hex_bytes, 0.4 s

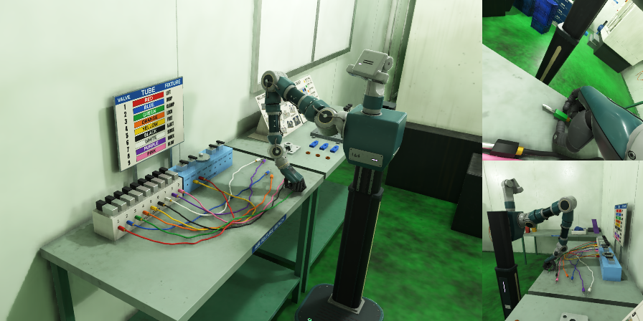R 292 979 1803, 3 100 8, 85 1 -53, 12, tips 18 28 106, 18 66 107, 6 43 74, -10 40 66, -21 39 59. Base. Camera 979, 2 42 91, 100 -4 0

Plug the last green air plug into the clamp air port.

7FB7FC804800800800F3F8058437FA8037A17F8800800800800800800800800800800800800
